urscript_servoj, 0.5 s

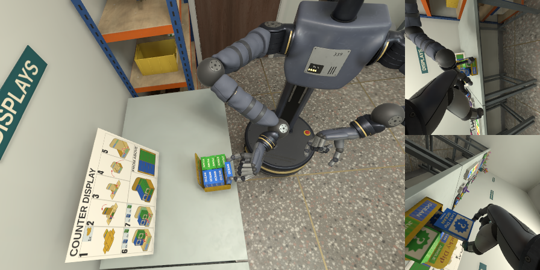R joints 102 33 -123 114 16 -100 40, 597 -258 157, 39 -89 -23, 92 40 1, 35, tips 15 12 124, 15 79 125, 6 45 63, -10 43 56, -22 42 51. L joints 84 47 -85 129 59 -45 -28, 478 27 161, 72 -13 -68, 23 97 6, 43, tips 15 -7 124, 15 -87 125, 6 -44 74, -10 -40 66, -21 -39 60. Torso joints 616. Base. Camera 829 -218 829, -44 -24 -87, -30 95 -11
servoj([1.7772, 0.5757, -2.1539, 1.9887, 0.2766, -1.7442, 0.6957]) # right
rq_move(162) # right
set_thumb([0.015, 0.012, 0.124]) # right
set_index([0.015, 0.079, 0.125]) # right
set_middle([0.006, 0.045, 0.063]) # right
set_ring([-0.010, 0.043, 0.056]) # right
set_little([-0.022, 0.042, 0.051]) # right
servoj([1.4710, 0.8288, -1.4802, 2.2579, 1.0356, -0.7780, -0.4918]) # left
rq_move(141) # left
set_thumb([0.015, -0.007, 0.124]) # left
set_index([0.015, -0.087, 0.125]) # left
set_middle([0.006, -0.044, 0.074]) # left
set_ring([-0.010, -0.040, 0.066]) # left
set_little([-0.021, -0.039, 0.060]) # left
set_torso([0.616])
set_base([0.000, 0.000, 0.0000])

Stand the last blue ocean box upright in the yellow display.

servoj([1.7682, 0.5943, -2.1672, 1.9913, 0.2613, -1.7322, 0.6930]) # right
rq_move(203) # right
set_thumb([0.016, 0.022, 0.124]) # right
set_index([0.016, 0.071, 0.125]) # right
set_ring([-0.011, 0.043, 0.055]) # right
set_little([-0.021, 0.041, 0.051]) # right
set_base([0.000, 0.000, 0.0004])
